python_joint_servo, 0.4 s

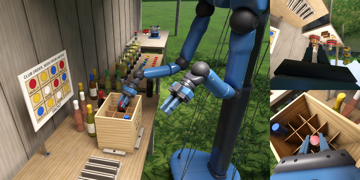R joints -15 14 76 21 -50 150, 635 -8 239, 56 43 -71, 61 -80 0, 30. L joints 26 -11 142 0 -79 0, 444 391 453, 71 34 -62, -43 90 0, 20. Torso joints 831. Base. Camera 623 1078 922, -6 -88 -47, -100 8 -2
right.servo_j([-0.256, 0.253, 1.323, 0.362, -0.868, 2.615])
right.gripper.move(0.030)
left.servo_j([0.454, -0.198, 2.484, 0.007, -1.387, 0.000])
left.gripper.move(0.020)
torso.move(0.831)
base.move(0.000, 0.000, 0.000)

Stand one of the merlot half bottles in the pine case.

right.servo_j([-0.257, 0.253, 1.317, 0.363, -0.864, 2.614])
right.gripper.move(0.045)
left.servo_j([0.454, -0.199, 2.484, 0.007, -1.387, 0.000])
